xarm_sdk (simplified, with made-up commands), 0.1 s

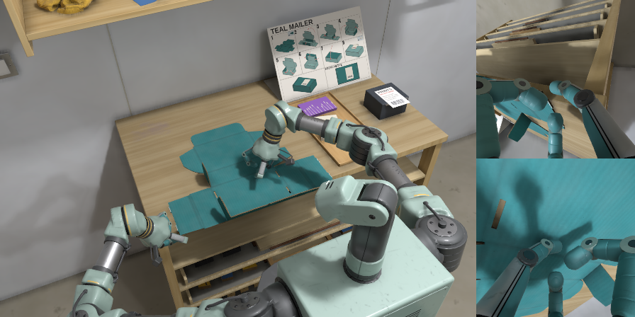R 631 -59 15, 1 35 -94, -1 94 35, 10, tips 0 1 146, 17 10 108, -16 9 108. L 513 269 -4, 20 -49 -85, -20 83 -52, 10, tips 0 -1 146, 17 -10 109, -16 -10 108. Base. Camera -318 356 1061, 69 -26 -68, -39 -92 -5
right.set_servo_cartesian([630.8, -58.5, 15.1, 159.4, 0.6, -179.7])
right.set_gripper_position(62)
right.move_thumb(0.0, 1.3, 146.1)
right.move_index(16.8, 9.9, 108.3)
right.move_middle(-16.3, 9.4, 107.9)
left.set_servo_cartesian([513.1, 268.7, -4.3, -148.4, 4.1, -163.9])
left.set_gripper_position(60)
left.move_thumb(0.0, -0.6, 146.5)
left.move_index(16.9, -9.7, 108.6)
left.move_middle(-16.3, -9.7, 108.4)
base.move(0.0, 0.0, 0.0)

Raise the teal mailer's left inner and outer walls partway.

right.set_servo_cartesian([629.5, -60.1, 2.8, 160.1, 0.1, -179.7])
right.set_gripper_position(147)
right.move_thumb(0.0, -23.7, 155.1)
right.move_index(16.1, 9.9, 108.9)
right.move_middle(-15.7, 9.0, 108.5)
left.set_servo_cartesian([516.6, 245.5, -0.1, -150.2, 4.8, -165.0])
left.set_gripper_position(62)
left.move_index(17.0, -9.7, 108.5)
left.move_middle(-16.3, -9.8, 108.3)
base.move(0.0, 0.1, 0.0)
